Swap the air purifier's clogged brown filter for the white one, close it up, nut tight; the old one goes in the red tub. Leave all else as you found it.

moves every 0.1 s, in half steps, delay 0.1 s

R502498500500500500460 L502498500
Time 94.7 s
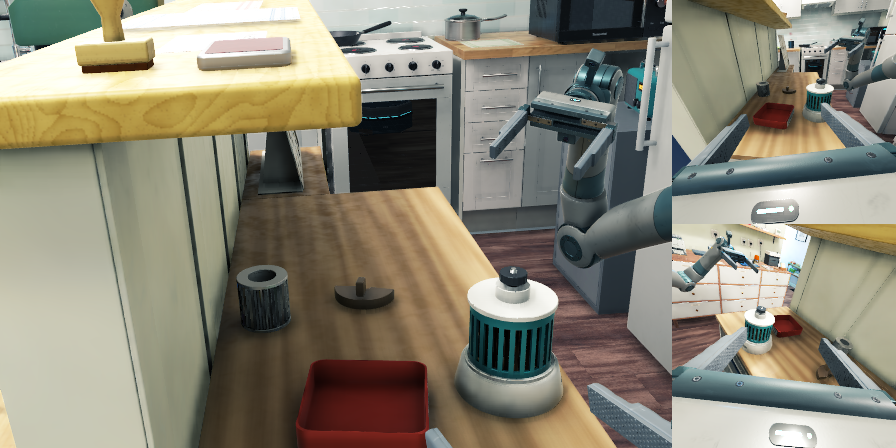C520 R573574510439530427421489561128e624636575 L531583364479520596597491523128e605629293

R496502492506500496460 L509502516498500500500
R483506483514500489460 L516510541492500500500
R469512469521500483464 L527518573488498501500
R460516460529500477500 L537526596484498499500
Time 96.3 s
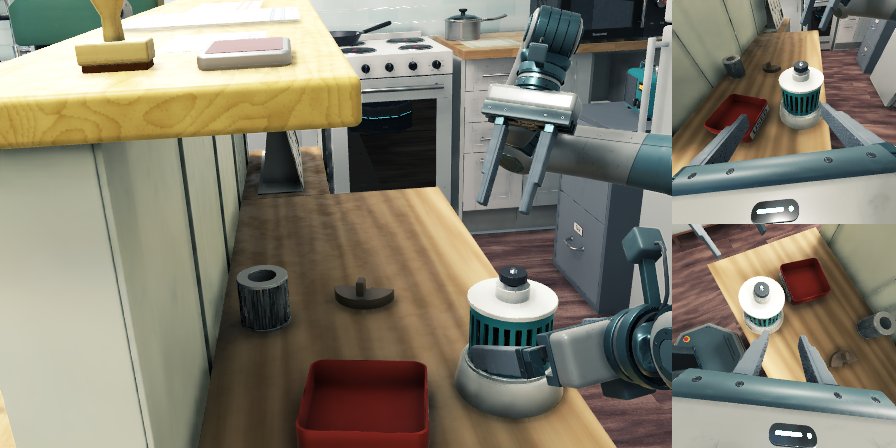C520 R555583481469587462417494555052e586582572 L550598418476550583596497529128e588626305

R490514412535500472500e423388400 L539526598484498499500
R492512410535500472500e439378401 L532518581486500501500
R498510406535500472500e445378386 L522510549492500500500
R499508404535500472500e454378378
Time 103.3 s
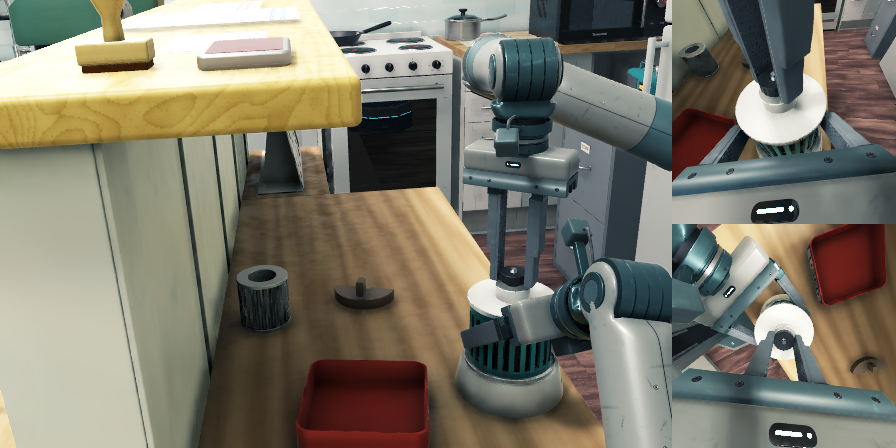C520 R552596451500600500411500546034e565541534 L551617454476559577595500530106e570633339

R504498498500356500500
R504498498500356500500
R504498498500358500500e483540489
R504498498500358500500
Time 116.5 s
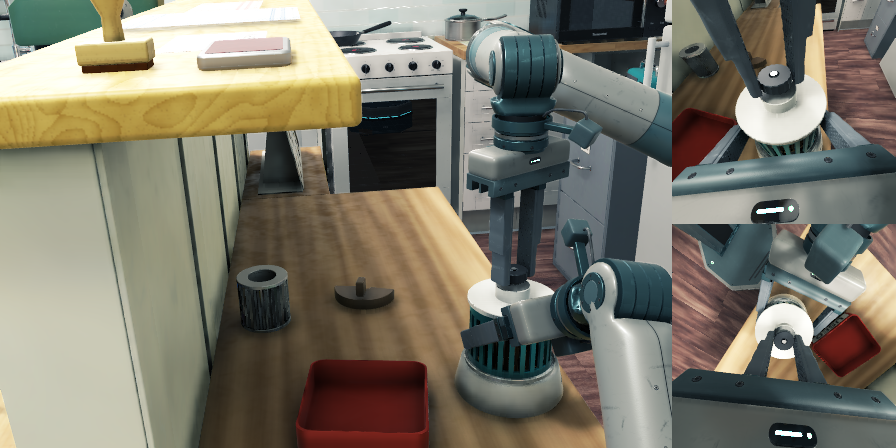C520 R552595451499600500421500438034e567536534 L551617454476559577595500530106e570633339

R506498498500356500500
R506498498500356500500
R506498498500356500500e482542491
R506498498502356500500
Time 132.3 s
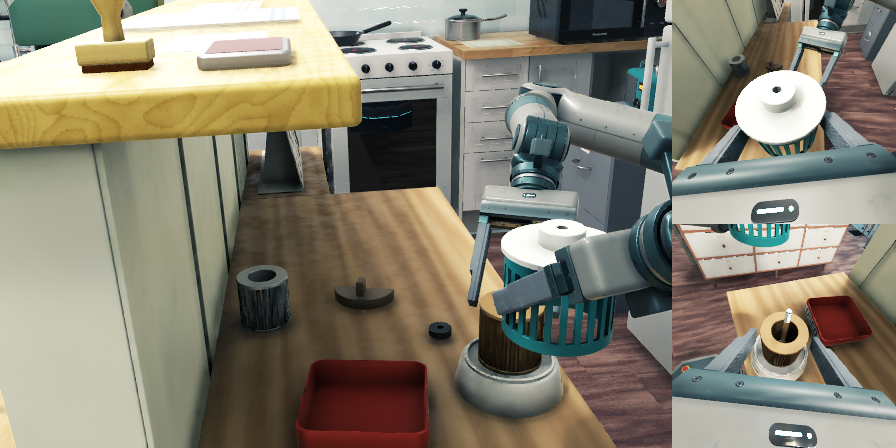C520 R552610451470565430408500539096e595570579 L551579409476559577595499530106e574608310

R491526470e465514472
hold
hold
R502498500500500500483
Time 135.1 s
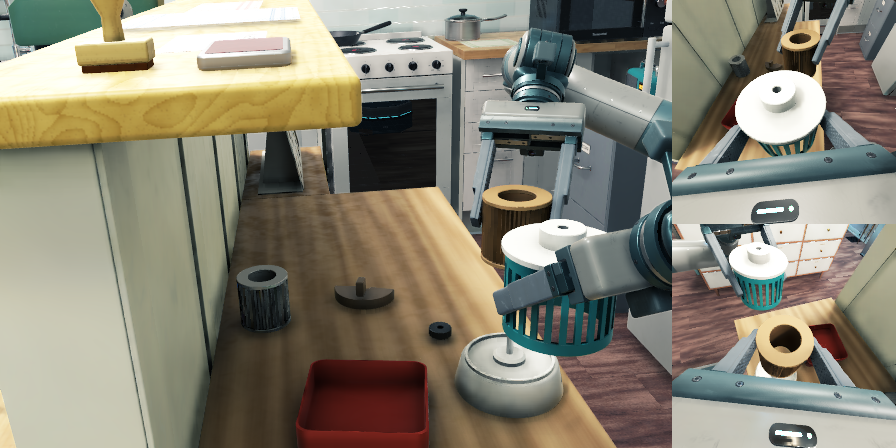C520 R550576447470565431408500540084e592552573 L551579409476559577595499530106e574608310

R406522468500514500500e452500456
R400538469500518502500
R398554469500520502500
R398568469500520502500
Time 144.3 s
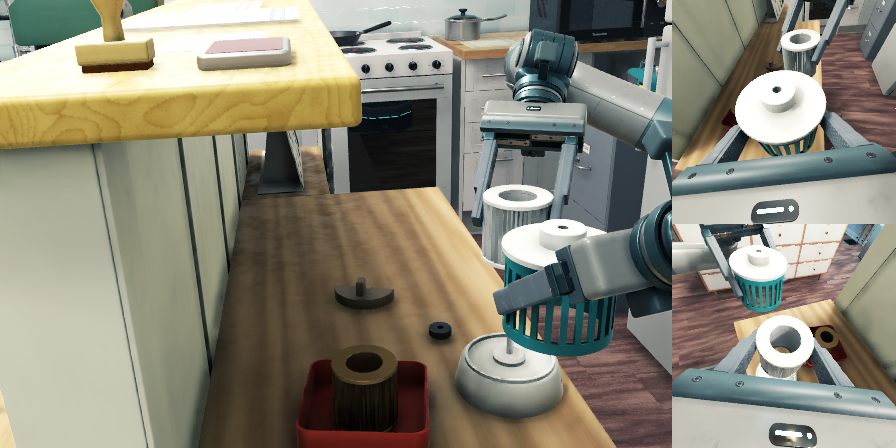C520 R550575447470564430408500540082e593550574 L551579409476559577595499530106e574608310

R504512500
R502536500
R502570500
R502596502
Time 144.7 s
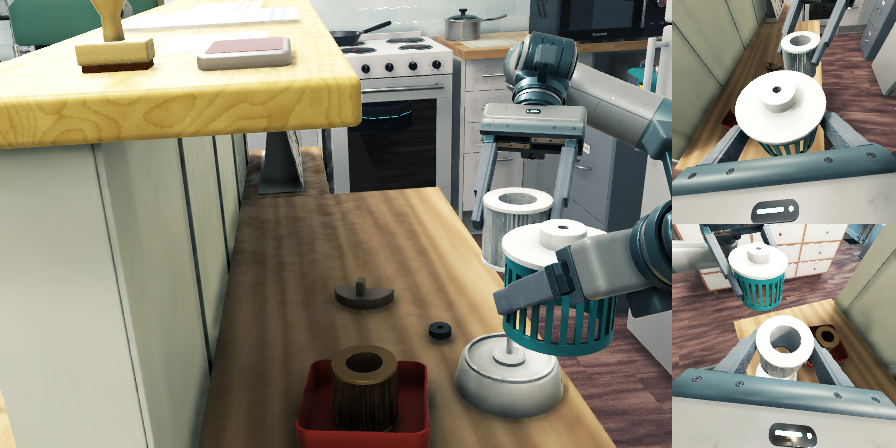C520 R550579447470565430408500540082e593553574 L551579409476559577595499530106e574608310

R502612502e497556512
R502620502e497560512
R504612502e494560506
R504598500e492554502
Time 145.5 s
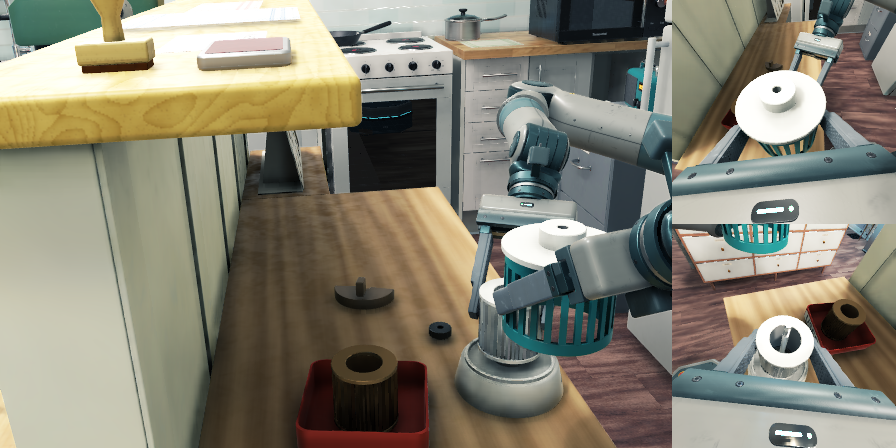C520 R550610447470564430408500540082e592569576 L551579409476559577595499530106e574608310

R502516500
hold
hold
hold
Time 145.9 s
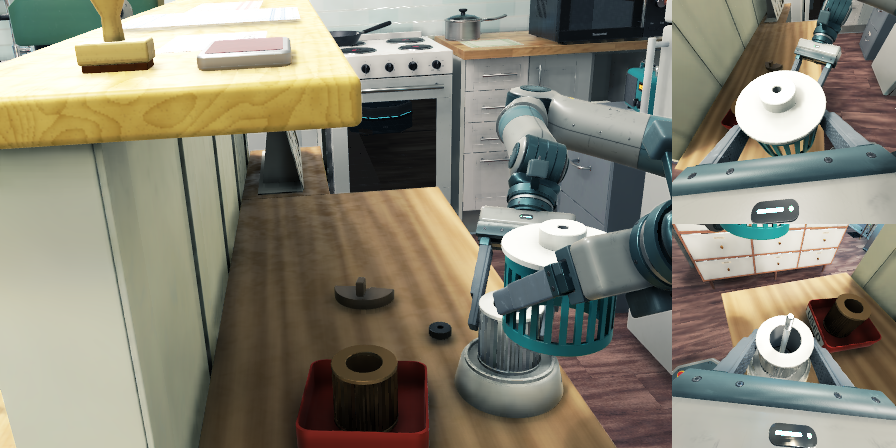C520 R550613447469564430408500540082e592570576 L551579409476559577595499530106e574608310

R502500500500500500522
hold
hold
hold
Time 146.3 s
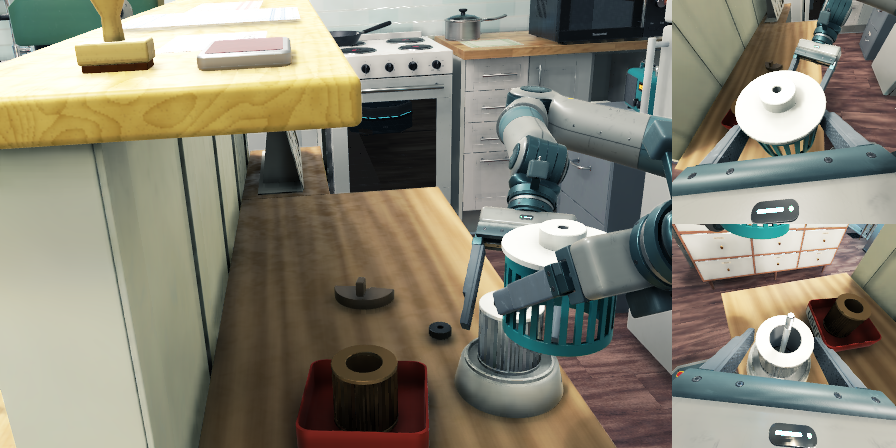C520 R550613447469564430408500540104e592570577 L551579409476559577595499530106e574608310

R508488510
R516470531
R525450553
R529438567
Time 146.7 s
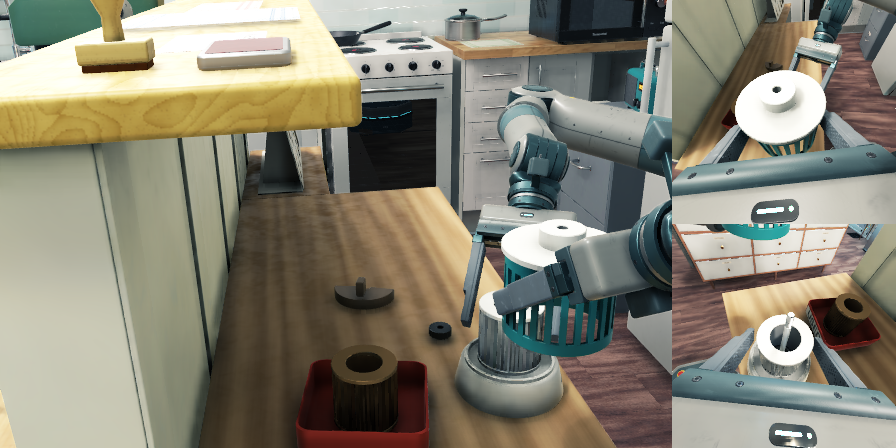C520 R551612448470564430408500540104e594570578 L551579409476559577595499530106e574608310

R525442567502496502500 L503498516
R513456555506492502500 L502498542
R500476540512484503460 L502500576
R491490528518474505460e496484496 L501500606
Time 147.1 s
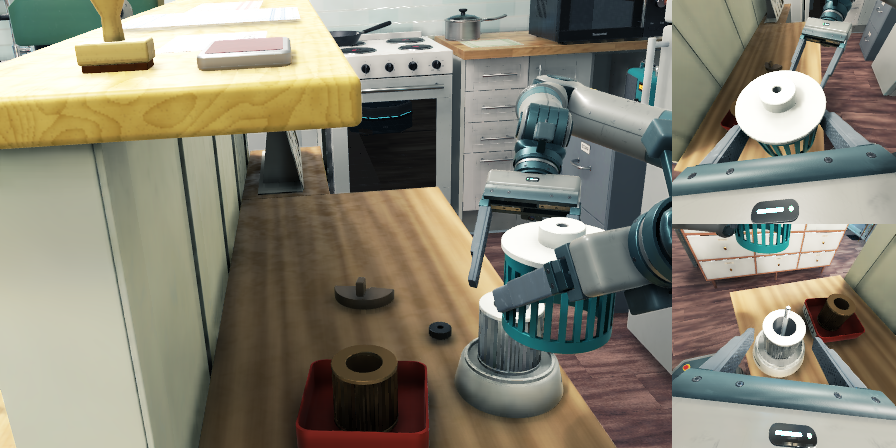C520 R555603459470565430408499539104e606567585 L551579412476559577595500530106e573608311

R491498522522466507460 L502498622
R491500518524462509490 L502496630500500502500
R491502518524462509500 L504496630
R489502519524460509500 L504498628
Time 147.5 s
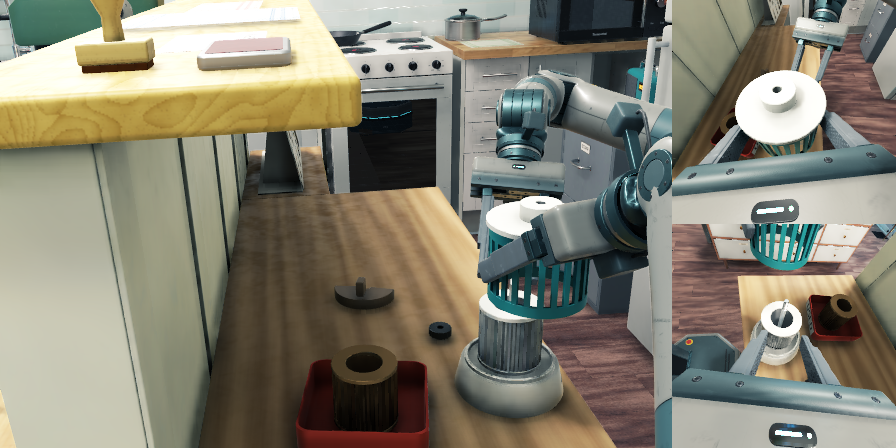C520 R553602464479572433403492522058e604564584 L551579431476559577595500530106e563605326

R485504521526460509500 L503504612e463498604
R481510523526462509500 L504512588
R477516523526462509500 L503528558
R475522523526462509500 L503548528
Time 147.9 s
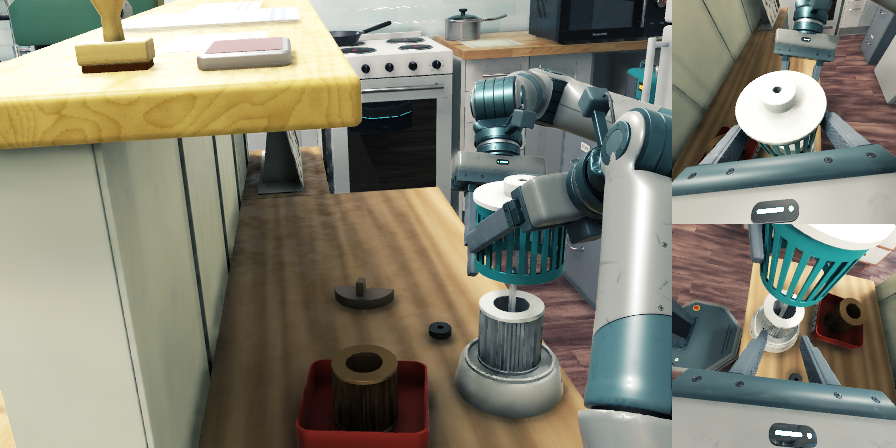C520 R550603468490580441401486497058e598563580 L551580451476559577595500530106e556603344

R475526525526462509500 L502570508
R475530525527462511500e460490466 L502588498
R477532525527462511500 L502594498
R481530523527462511500 L502588498
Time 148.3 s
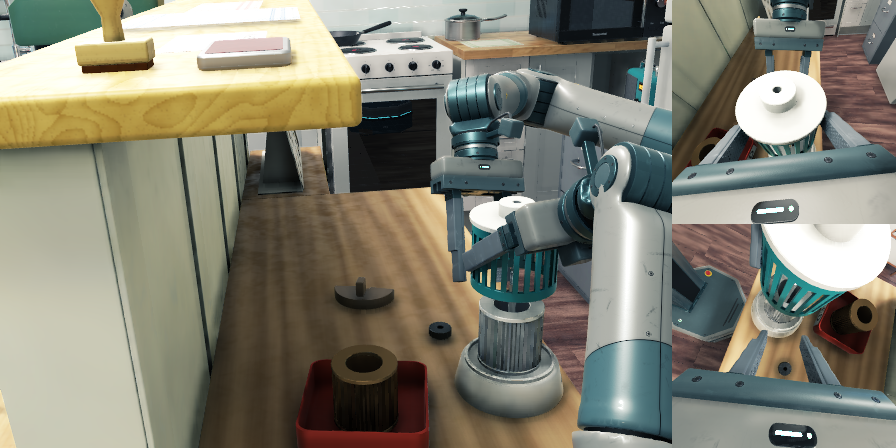C520 R546607472498588452405483473058e592562575 L551590455476559577595500530106e558612346

R483526521526462509500 L504566498
R483526521526462509500 L504538498
R483528521526462509500
R481528521526462509500
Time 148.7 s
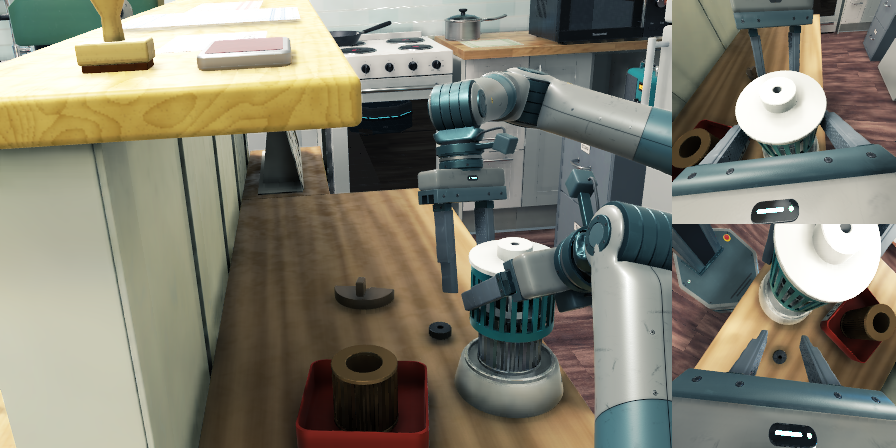C520 R543612476503594466415484450058e586560570 L551603455476559577595500530106e563623343

R481530521526462509500
R479530523527462511500
R479534523527462511500
R479534523526462509500e473496469
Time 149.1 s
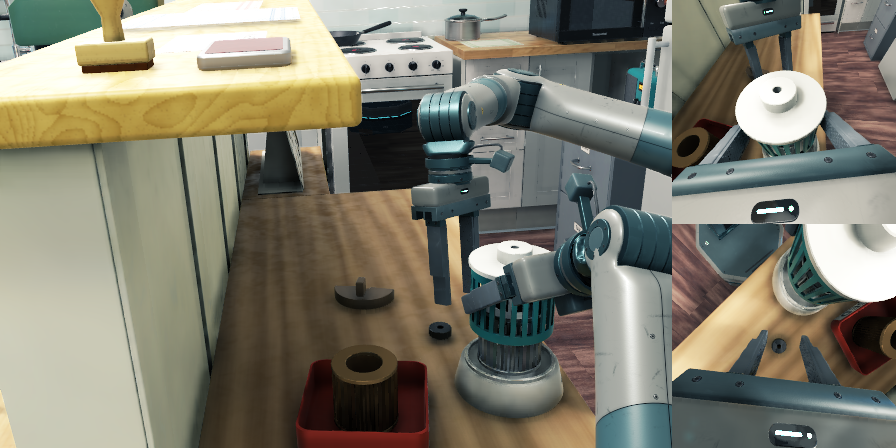C520 R539618480504598481429489430058e581560565 L551604455476559577595500530106e563623343

R479532521524464509500e475494469
R481528519520468507500
R487520513514478505500
R494510506508488504500
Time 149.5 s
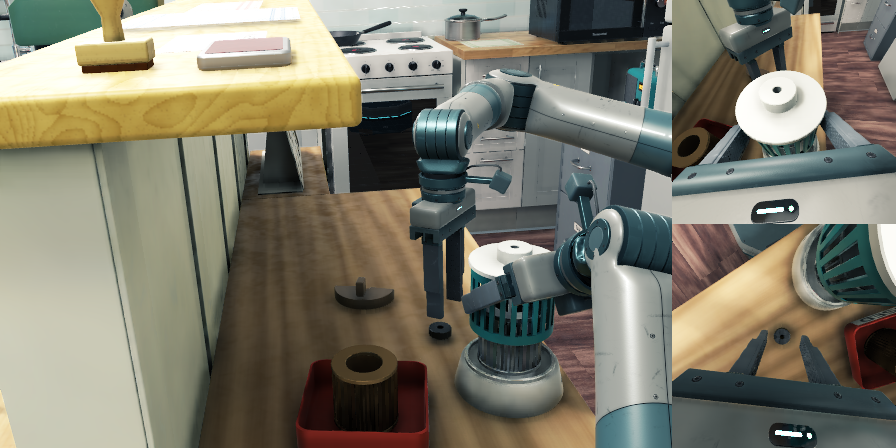C520 R535624484501600497448498415058e576559560 L551604455476559577595500530106e563623343

hold
hold
hold
R500516500 L502502496
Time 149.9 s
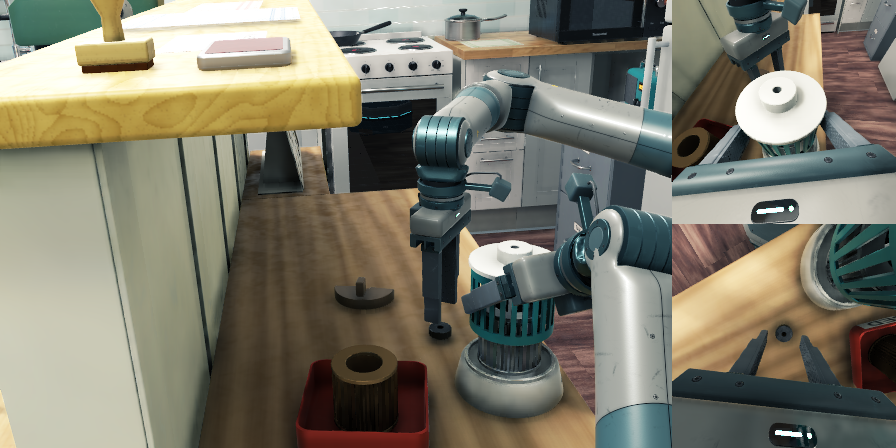C520 R534625485500600500451500413058e576559559 L551604455476559577595500530106e563623343

R500534500500500500486 L502506496
R500544500 L502510496
R500540498 L502512498
R502532498 L502514498
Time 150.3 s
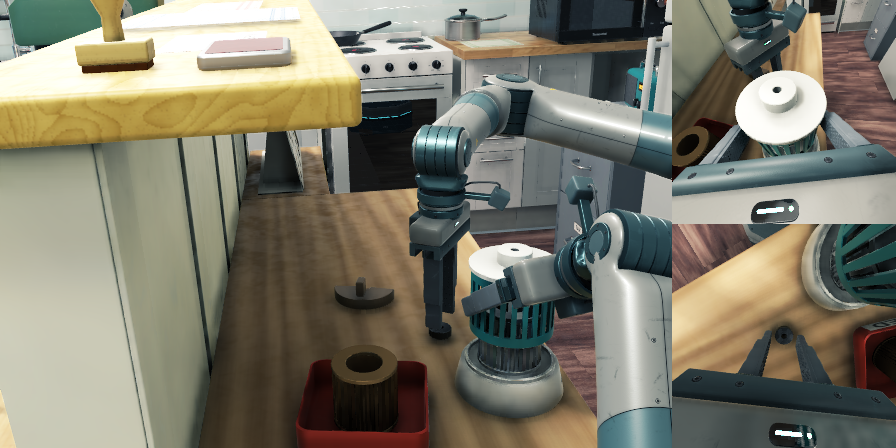C520 R534630485500600500451500413044e575563560 L551605454476559577595500530106e564624342

R502530498 L504514498
hold
R502510500
hold
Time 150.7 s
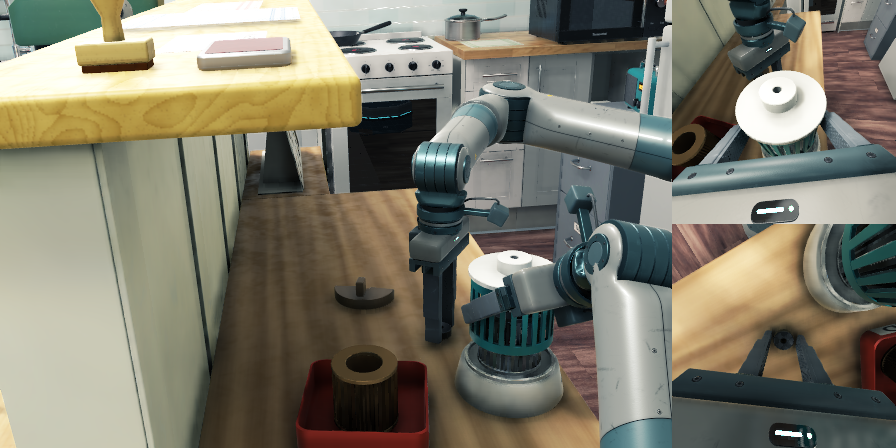C520 R534635485500600500451500413044e575565560 L551607454476559577595500530106e565626341

R502498500500500500484
R502498498
hold
hold
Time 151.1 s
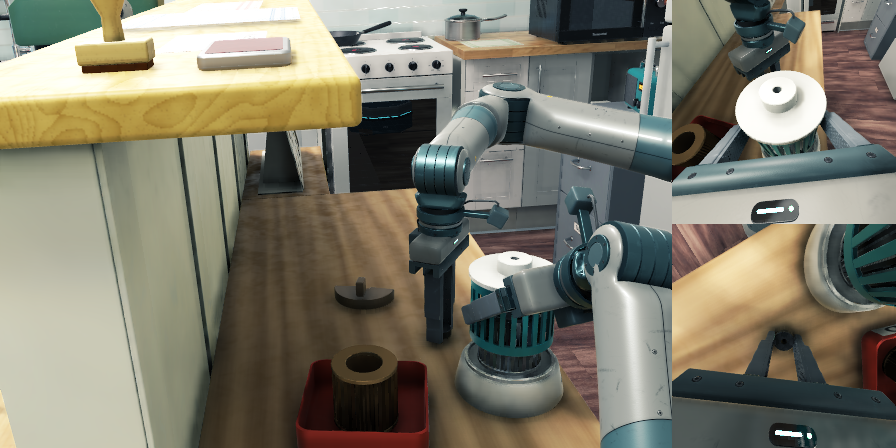C520 R534635485500600499451500413033e575565560 L551607454476559577595500530106e565626341

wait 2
R502474500500492500500 L502510500
R502450500500484500500 L502522500
R502426498500470502500 L502532500
R504418496502460500500 L502532500
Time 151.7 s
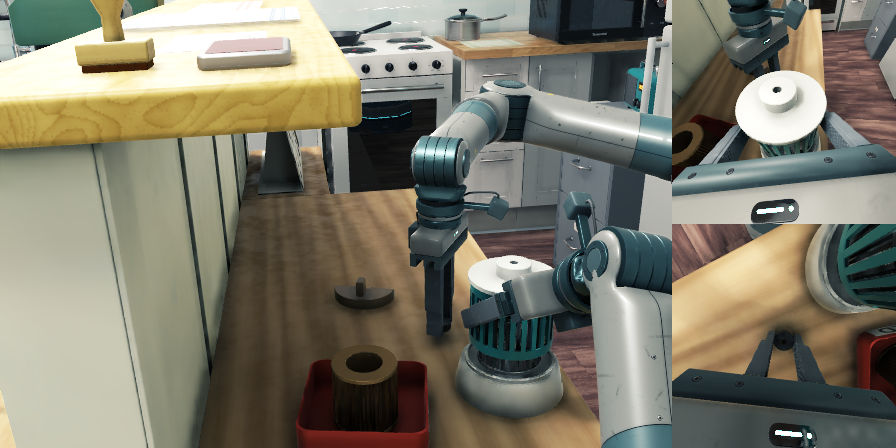C520 R534631485500600499456500410033e575564560 L551610454476559577595500530106e566627341

R504414494502454500500e499458488 L502528500
R506414492502452500500e497458484 L502526498
R508414490500450500500e502460490 L502522498
R509416488500450500500e497464484 L502518498
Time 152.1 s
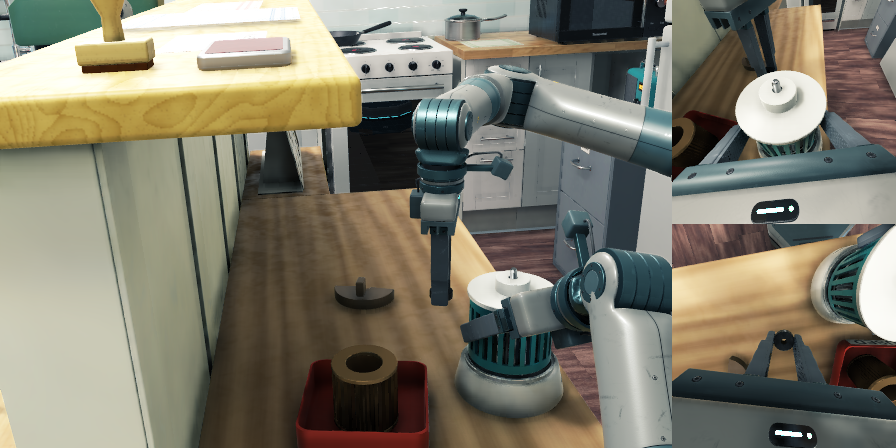C520 R534617484500600500481500402033e576557558 L551615454476559577595500530106e569631340

R511418483500450500500e495468482
R515422477500450500500e493466476 L502504498
R518428467500450500500 L502502498
R524434461500452500500
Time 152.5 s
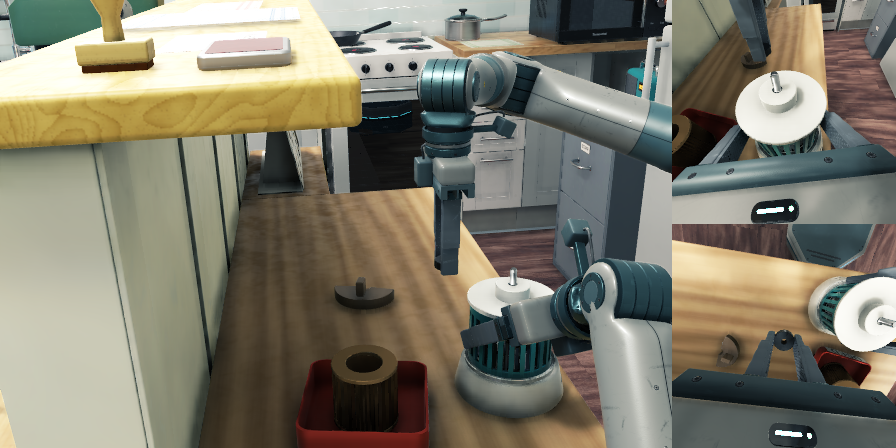C520 R536603482500600500510500401033e575551556 L551617454476559577595500530106e571633339

R528442453500452500500
R530446449500452500500
R533452444500450500500
R535458440500450500500
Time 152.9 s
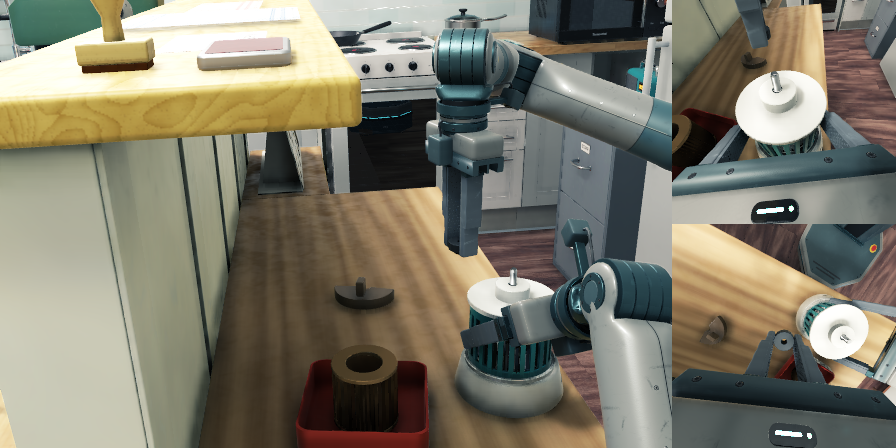C520 R540594474500600500538500408033e573546551 L551617454476559577595500530106e570633339

R537464436500450500500
R539470432500452500500e477478447
R541478428500452500500e475482445
R543486428500452500500e475486443
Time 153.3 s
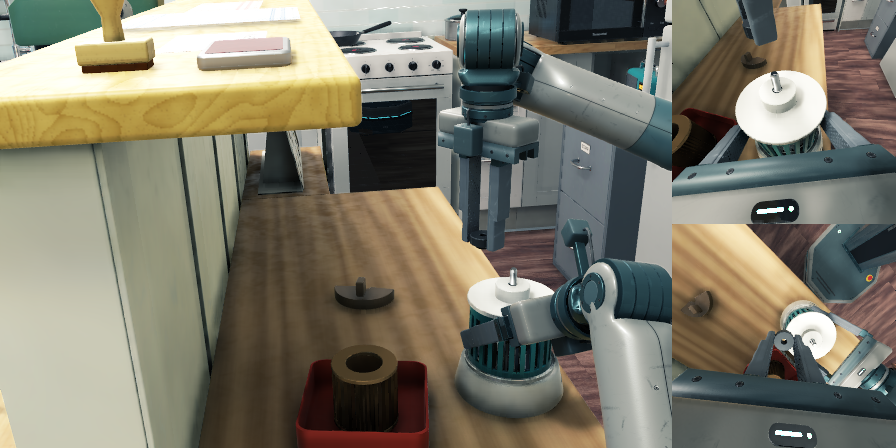C520 R546588463500600500563500422033e570542543 L551617454476559577595500530106e570633339

R539496434500450500500e473500447
R533502444500452498500e476506453
R522508463500458498500e483510471
R513510479500466500500e487514485
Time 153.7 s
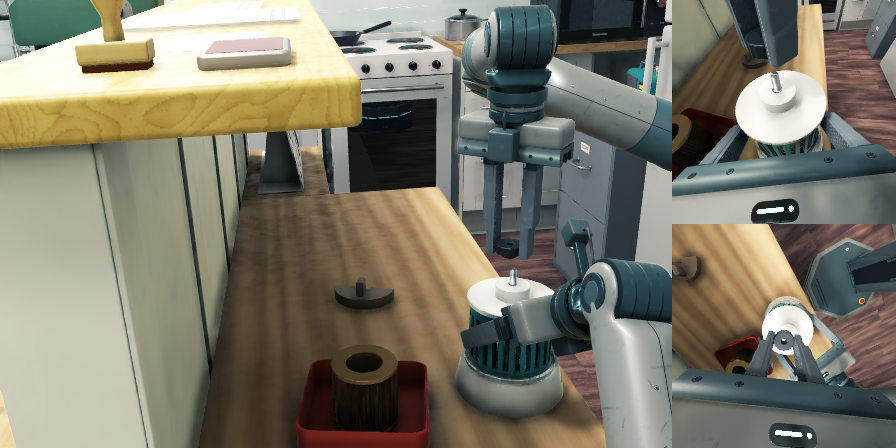C520 R552588452500600500584500446033e565541533 L551617454476559577595500530106e570633339

R508508492500478500500
R504504498
hold
hold
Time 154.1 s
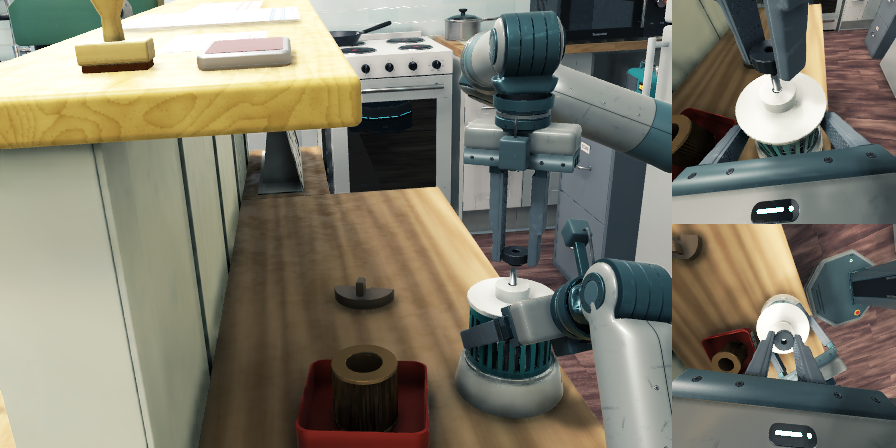C520 R553589451500600500589500454033e564542532 L551617454476559577595500530106e571633339

hold
hold
hold
hold
R502500502
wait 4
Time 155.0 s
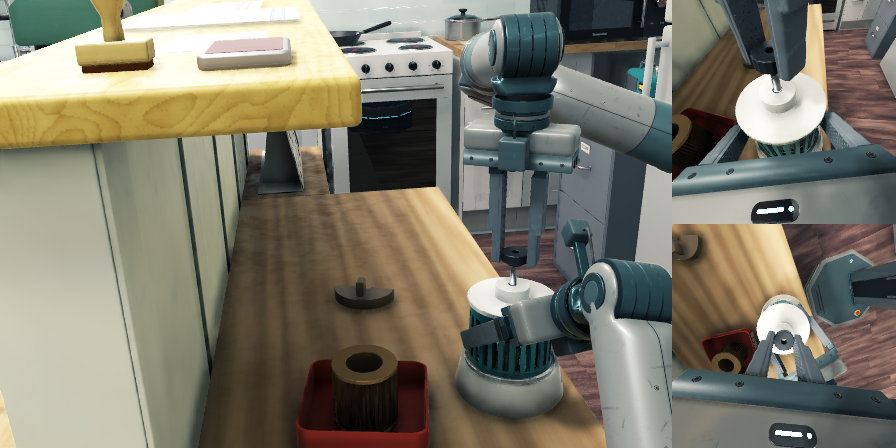C520 R553589451500600500589500454033e564542532 L551617454476559577595500530106e571633339

R502502498
R500506498
R500510498
R500512498
R502512498
R502512498
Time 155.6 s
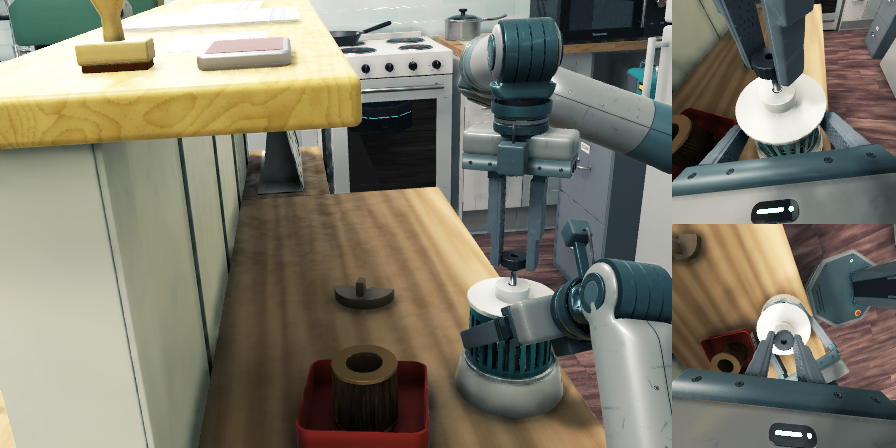C520 R552591451500600500589500454033e564543532 L551617454476559577595500530106e571633339

R502512500
R502512500
R502512500
R502512500
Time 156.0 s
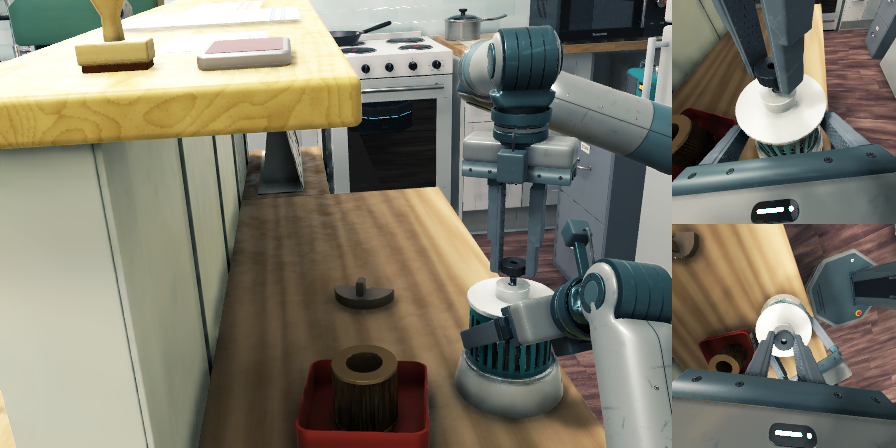C520 R552593451500600500589500454033e563545532 L551617454476559577595500530106e571633339

R502512500
R502512500
hold
hold
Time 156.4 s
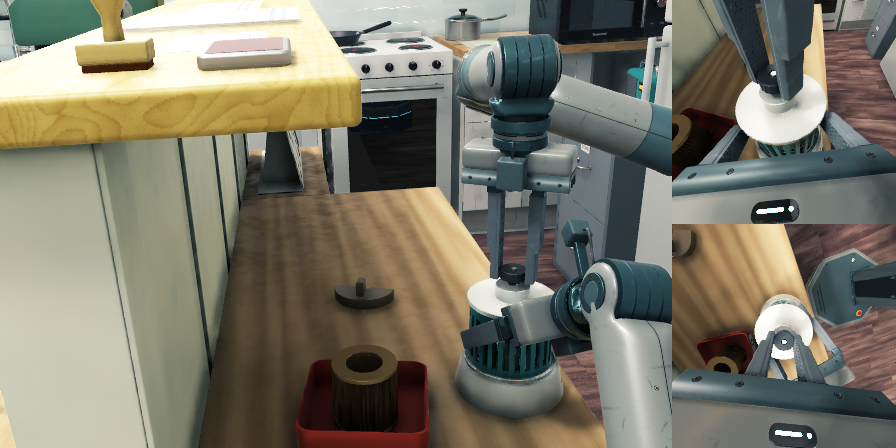C520 R552595451500600500589500454033e563546533 L551617454476559577595500530106e571633339

R502498500 L502498500500500500500
hold
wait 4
R502498498500546500500
R502498498500592502500
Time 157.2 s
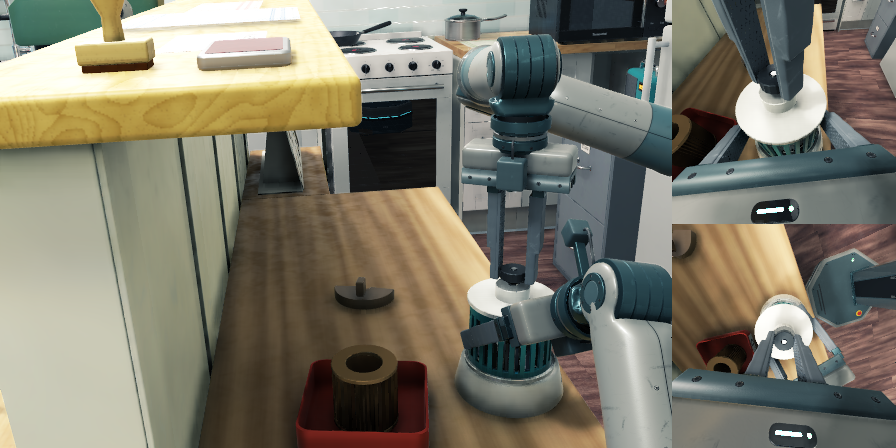C520 R552595451501600500587500450033e563546533 L551617454476559577595500530106e571633339

R502498498500630502500e516462507
R502498498500640502500
R502498498500644500500
R502500498500644502500e520456503
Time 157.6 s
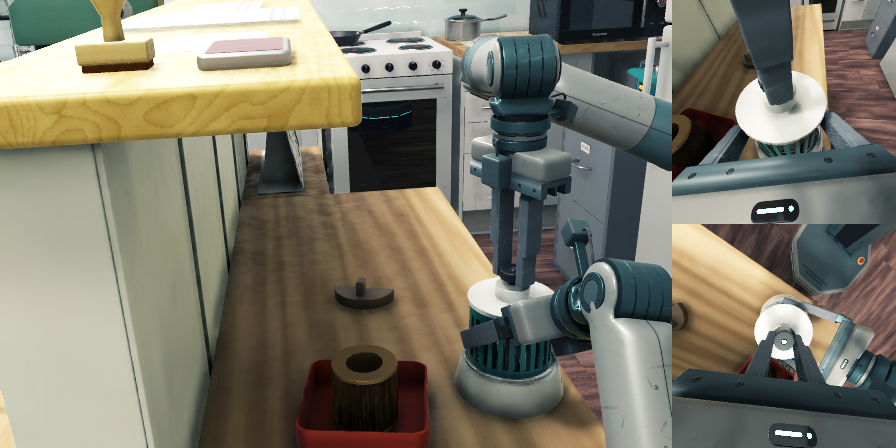C520 R552595451500600500537500407033e565541533 L551617454476559577595500530106e571633339

R502500498500644502500
R504500498500644502500
R504500498500644500500e520458497
R504500498500642500500
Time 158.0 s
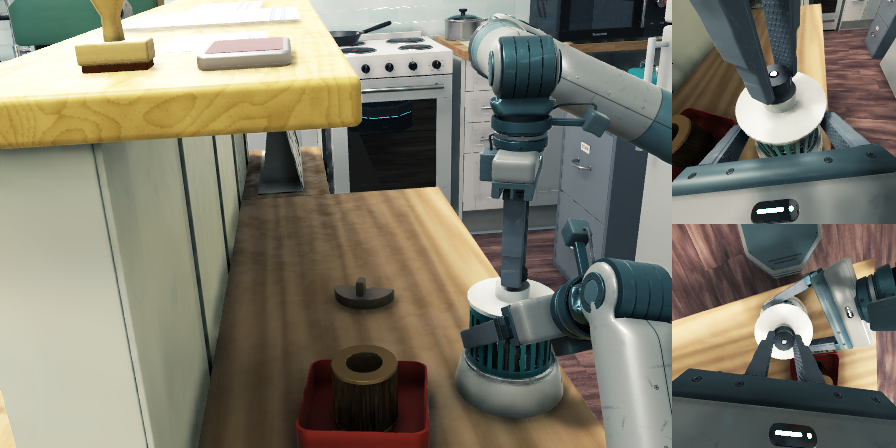C520 R552595451500600500446500416033e569532534 L551617455476559577595500530106e571633339

R502500498500642500500e524452493
R502500498500642500500 L502498498
R502500498500644500500
R502500498500644500500e525452485
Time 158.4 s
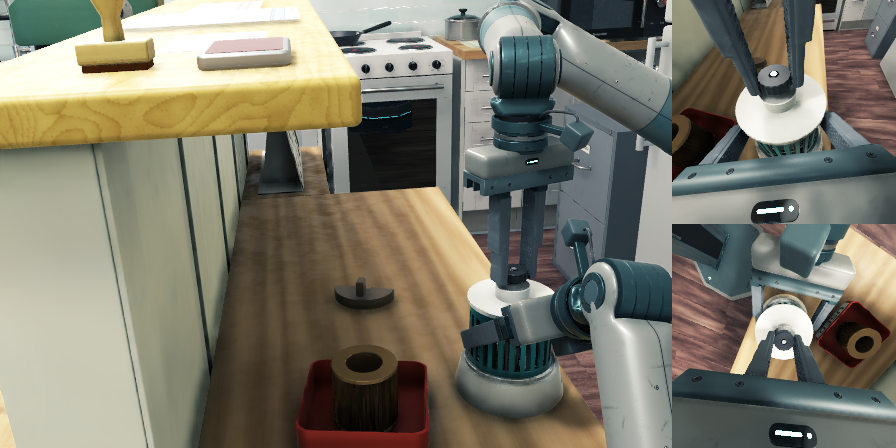C520 R552595451500600500404500473033e573525533 L551617454476559577595500530106e571633339

R502500498500644500500
R502500498500644500500e529446481
R502500498500644500500
R502500498500644500500
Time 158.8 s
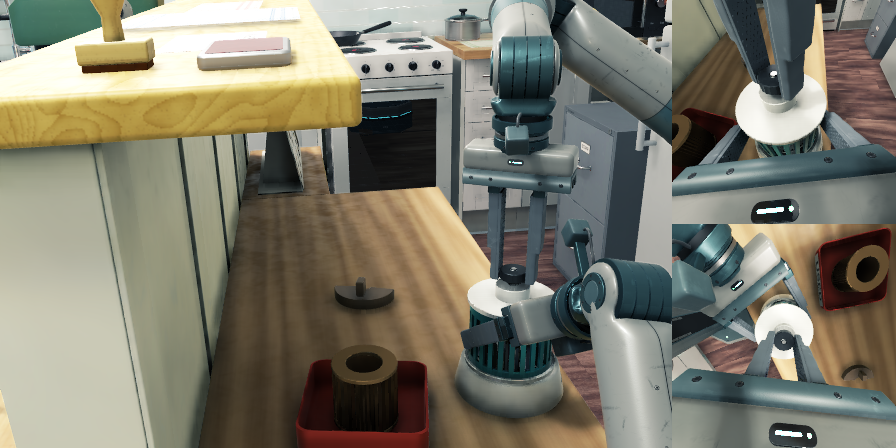C520 R552595451500600500422500562033e579514530 L551617454476559577595500530106e571633339

R502500498500644500500e533448472
R502500498500642500500
R502500498500642500500e538444462
R502500498500642500500
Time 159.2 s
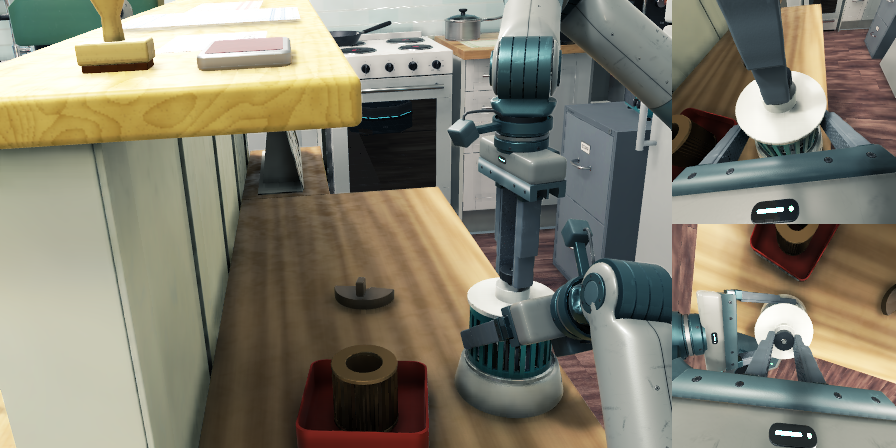C520 R552595451500600500483500599033e584508527 L551617454476559577595500530106e571633339

R502500498500644500500
R502500498500644500500e544444450
R502500498500644500500
R502500498500644500500
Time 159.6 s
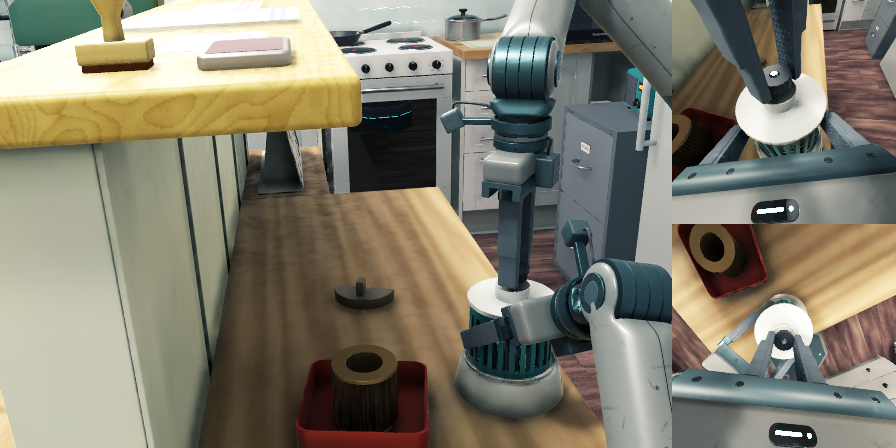C520 R552595451500600500570500571033e593495518 L551617454476559577595500530106e571633339

R502500498500644500500
R502500500500636500500
R502500500500596502500
hold
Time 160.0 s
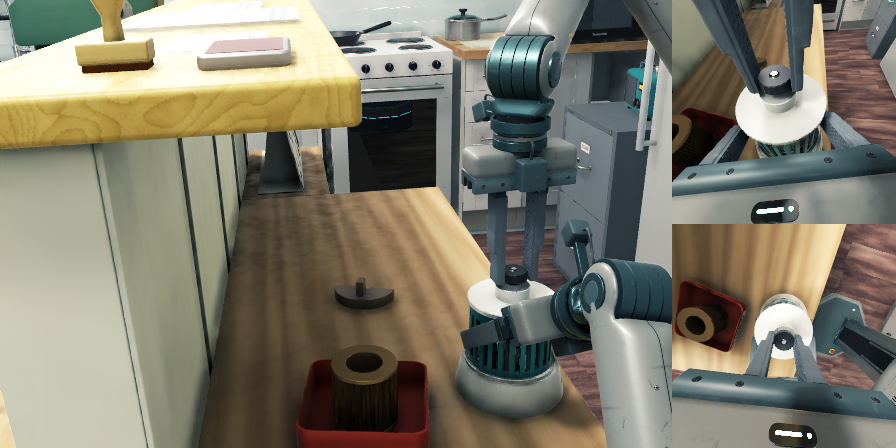C520 R552595451500600500600500502033e601487508 L551617454476559577595500530106e571633339

R502500500500516500500
hold
hold
hold
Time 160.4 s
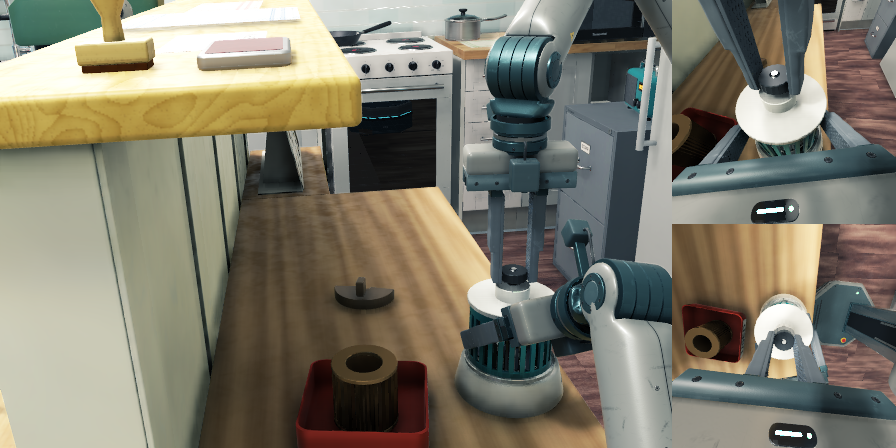C520 R552595451501600500600499494033e602487507 L551617454476559577595500530106e571633339

R504500498500452500511e456540550
R504498500500406500500e430566581
R502498500500370500500
R498496504500360502500
R500498502500358502500
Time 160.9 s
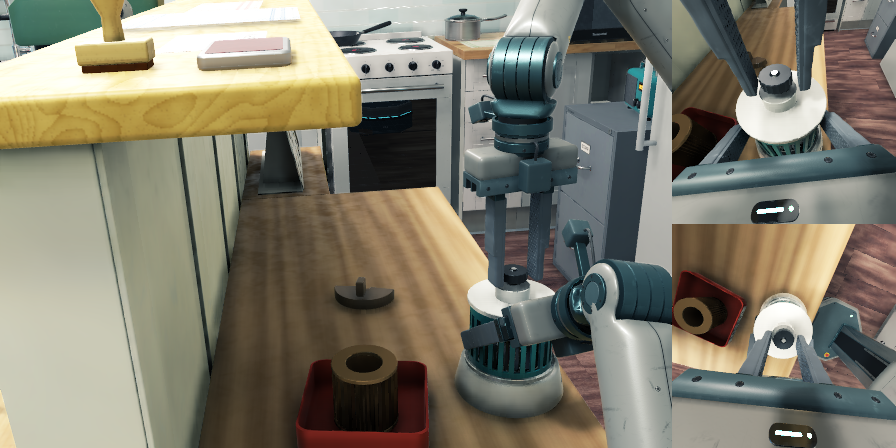C520 R553595451501600500594499535044e594494517 L551617454476559577595500530106e571633339

R504498500500358500500
R502498500500358500500
R502498500500358498500
R502500500500358500500e457562528
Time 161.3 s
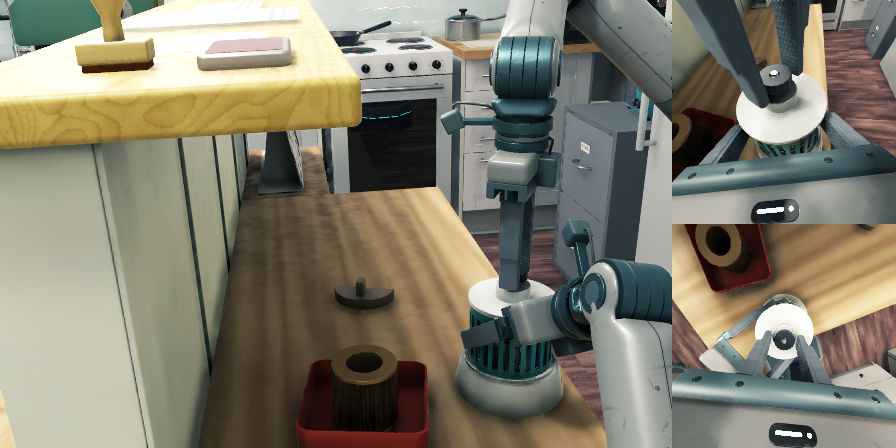C520 R552595451500600501537499593044e585505525 L551617454476559577595500530106e571633339

R502500500500356500500
R502500500500356500500e465556520
R502498500500356500500
R502498500500358498500
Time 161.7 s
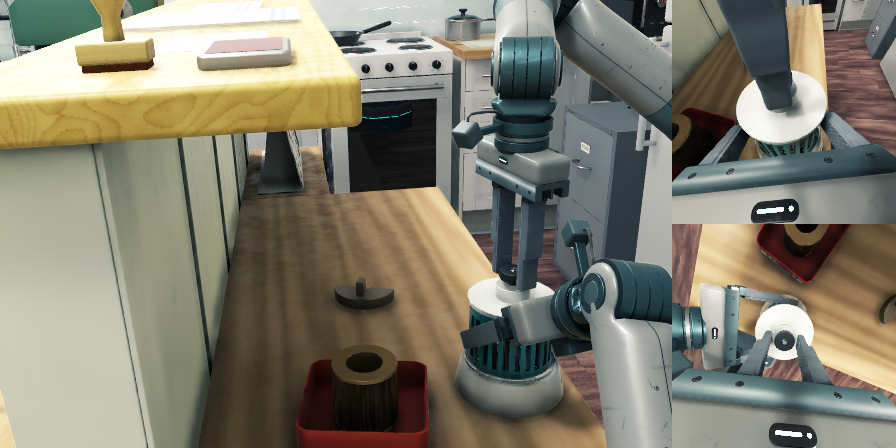C520 R552595451500600500447499585044e578517531 L551617454476559577595500530106e571633339

R502498500500358498500e469554514
R502498500500358500500
R502498500500356500500
R504500500500356500500e472552507
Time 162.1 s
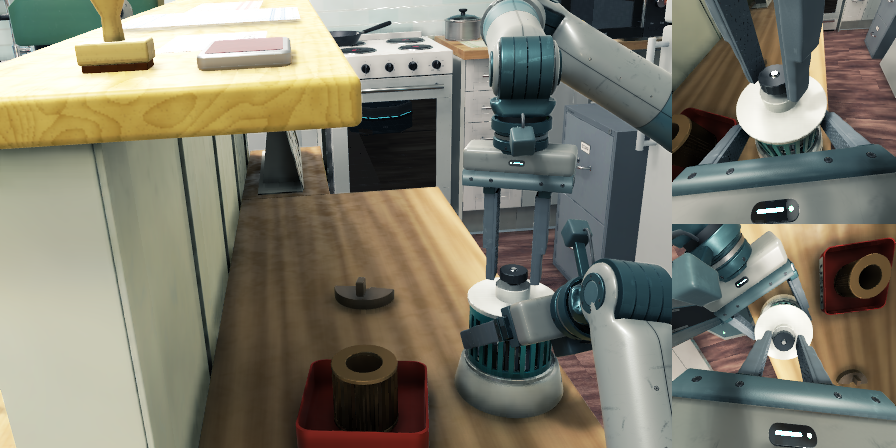C520 R552595451500600500404500528044e574523533 L551617454476559577595500530106e570633339

R502500500500358500500e476544503
R502500500500362500500e482532501
R502498498500364500500
R504498500500364500500e480538499
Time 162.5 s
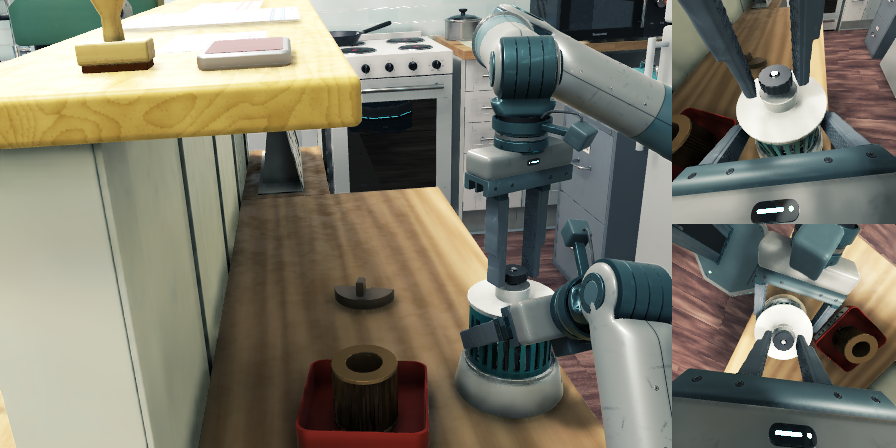C520 R552595451500600500420500440044e569532534 L551617454476559577595500530106e571633339

R502498500500362500500
R502498500500360500500
R502500500500358500500e478548493
R502500500500356500500
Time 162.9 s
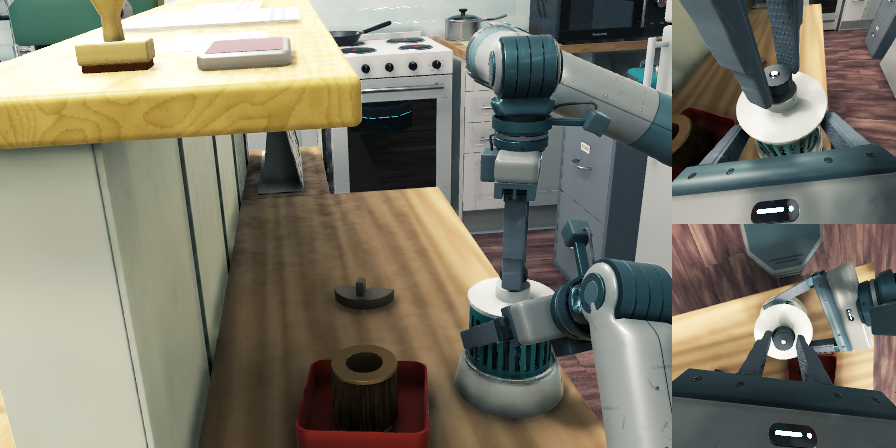C520 R552595451500600499478499402044e567538534 L551617454476559577595500530106e571633339

R502500500502356500500e482540491
R504498500502356500500
R502498498500360502500
R502498500500394500500
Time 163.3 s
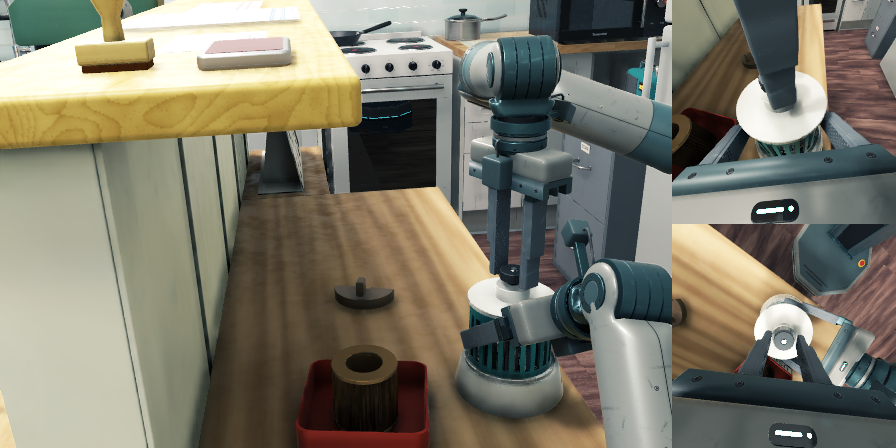C520 R552595451500600500558500419044e564545533 L551617454476559577595500530106e571633339

R502500500500442500484
R502500500500514500500e502492500
R502498500500578502500
R502498500500620500500
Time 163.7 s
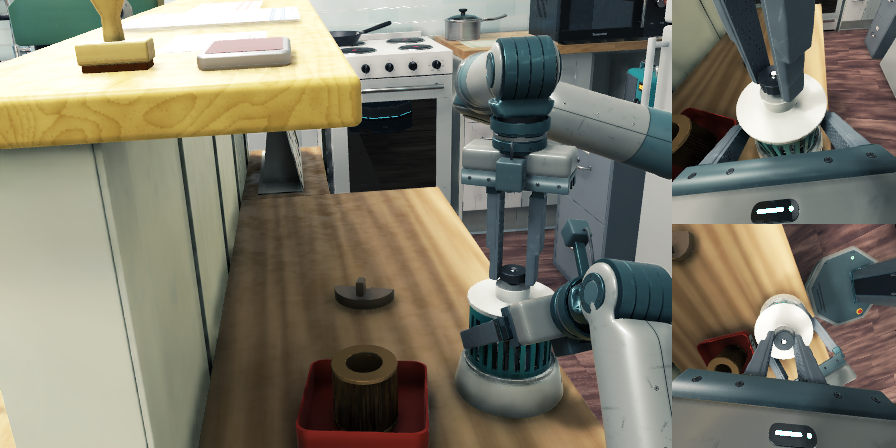C520 R552595451501600500587499450035e562549532 L551617454476559577595500530106e571633339

R504498500500638500493e516462505
R504498500500642500504
R504498500500644500500e520454503
R504498498500644500500
